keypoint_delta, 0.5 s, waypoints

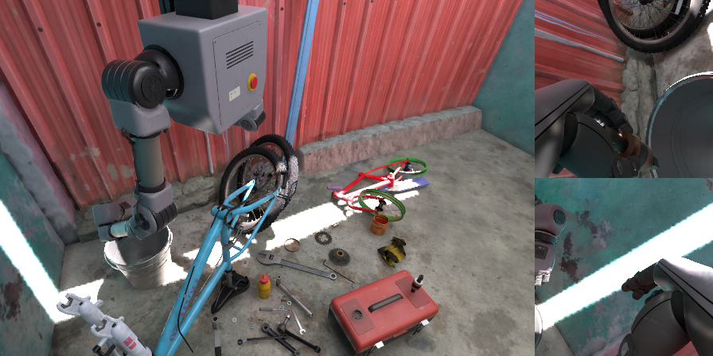R -477 646 1095, -43 89 -13, -62 -40 -67, 96, tips 15 -12 123, 26 105 124, 5 106 125, -16 106 122, -40 102 103. L -563 916 831, -43 87 24, -47 1 -88, 24, tips 15 -30 123, 22 -68 125, 5 -70 124, -12 -43 56, -28 -40 51. Base. Camera 1335, 1 64 77, 100 -1 0

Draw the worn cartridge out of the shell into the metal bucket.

R500499500500500500500500500t500500500i500500500r500500500 L499532502521508504507508480t502477492i499511497m500513495r500501500l500501501 B500500500
